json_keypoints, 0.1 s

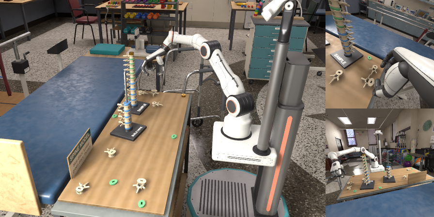R 620 -411 140, -5 33 -94, 99 11 -2, 31, tips 23 31 157, 23 103 158, 9 62 105, -14 57 94, -30 56 85. Base. Camera 225 1431 903, 15 -87 -48, -98 -18 0
{"arm": {"points": [626.9, -451.2, 253.2, 595.3, -414.3, 140.7, 645.4, -408.6, 139.7], "thumb": [22.6, 30.6, 156.8], "index": [22.8, 102.7, 158.3], "middle": [9.0, 62.0, 105.1], "ring": [-13.6, 56.7, 93.8], "little": [-30.4, 55.8, 84.7]}, "base": [0.0, 0.0, 0.000]}

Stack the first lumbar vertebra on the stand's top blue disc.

{"arm": {"points": [618.5, -469.4, 209.4, 588.7, -431.6, 96.6, 638.7, -425.4, 96.7], "thumb": [22.6, 30.5, 156.8], "index": [22.5, 102.8, 158.4], "middle": [9.0, 62.0, 105.2], "ring": [-13.6, 56.7, 94.0], "little": [-30.0, 55.8, 84.4]}, "base": [0.0, 0.2, 0.000]}
